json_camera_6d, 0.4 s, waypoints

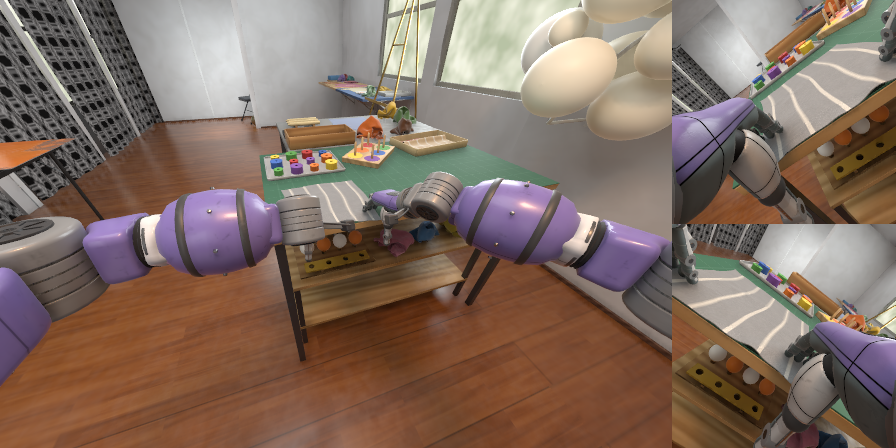R 109 0 604, -10 62 77, -35 -75 56, 96, tips 15 -12 123, 21 106 124, 3 109 125, -12 107 122. L -80 32 561, -7 62 78, 25 77 -58, 96, tips 15 12 123, 21 -106 124, 4 -109 125, -13 -107 122. Base. Head 0 37. Camera 362, 0 -80 -60
{"right": {"position": [0.109, 0.000, 0.604], "rotation": [-0.930, 0.219, -0.296, -0.354, -0.750, 0.559], "gripper": 0.096, "thumb": [0.015, -0.012, 0.123], "index": [0.021, 0.106, 0.124], "middle": [0.003, 0.109, 0.125], "ring": [-0.012, 0.107, 0.122]}, "left": {"position": [-0.080, 0.032, 0.561], "rotation": [0.965, -0.160, 0.210, 0.255, 0.770, -0.584], "gripper": 0.096, "thumb": [0.015, 0.012, 0.123], "index": [0.021, -0.106, 0.124], "middle": [0.004, -0.109, 0.125], "ring": [-0.013, -0.107, 0.122]}, "base": [0.000, 0.000, 0.000], "head": [0.000, 0.649]}

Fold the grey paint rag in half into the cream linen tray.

{"right": {"position": [0.113, 0.009, 0.594], "rotation": [-0.930, 0.218, -0.296, -0.355, -0.746, 0.564], "gripper": 0.096, "thumb": [0.015, -0.012, 0.123], "index": [0.021, 0.106, 0.124], "middle": [0.004, 0.103, 0.126], "ring": [-0.012, 0.107, 0.122]}, "left": {"position": [-0.074, 0.044, 0.548], "rotation": [0.965, -0.159, 0.210, 0.255, 0.765, -0.592], "gripper": 0.096, "thumb": [0.015, 0.011, 0.123], "index": [0.021, -0.106, 0.124], "middle": [0.004, -0.101, 0.126], "ring": [-0.013, -0.107, 0.121]}, "base": [0.000, 0.000, 0.000], "head": [0.002, 0.649]}
